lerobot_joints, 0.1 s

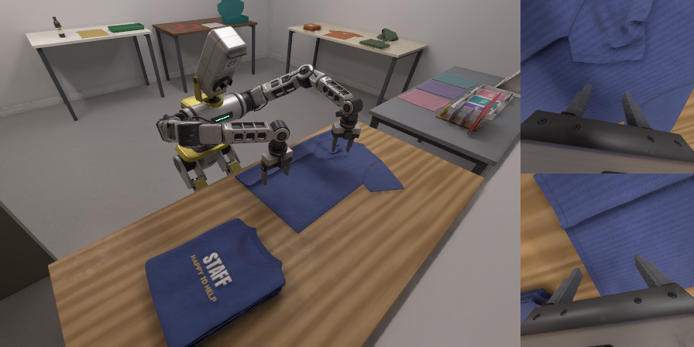R joints 114 10 -106 75 -64 86 -110, 477 -9 892, 0 1 -100, 15 99 1, 95. L joints -51 141 38 67 127 -81 -31, 531 354 893, 0 0 -100, 68 73 0, 56. Torso joints 241. Base. Camera 972 -550 1540, -56 51 -65, 66 75 2
{"right_j1.pos": 114.4, "right_j2.pos": 9.9, "right_j3.pos": -105.6, "right_j4.pos": 75.4, "right_j5.pos": -63.8, "right_j6.pos": 85.7, "right_j7.pos": -110.1, "right_grip.pos": 86, "left_j1.pos": -51.1, "left_j2.pos": 141.4, "left_j3.pos": 38.4, "left_j4.pos": 67.3, "left_j5.pos": 126.8, "left_j6.pos": -81.2, "left_j7.pos": -31.0, "left_grip.pos": 51, "t1.pos": 240.9, "forward.pos": 0.0, "left.pos": 0.0, "turn_left.pos": 0.0}

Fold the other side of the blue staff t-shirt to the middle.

{"right_j1.pos": 114.3, "right_j2.pos": 9.8, "right_j3.pos": -105.6, "right_j4.pos": 75.2, "right_j5.pos": -63.8, "right_j6.pos": 85.7, "right_j7.pos": -110.2, "right_grip.pos": 86, "left_j1.pos": -51.2, "left_j2.pos": 141.5, "left_j3.pos": 38.3, "left_j4.pos": 67.2, "left_j5.pos": 126.9, "left_j6.pos": -81.2, "left_j7.pos": -31.0, "left_grip.pos": 51, "t1.pos": 240.9, "forward.pos": 0.6, "left.pos": 0.0, "turn_left.pos": -0.1}
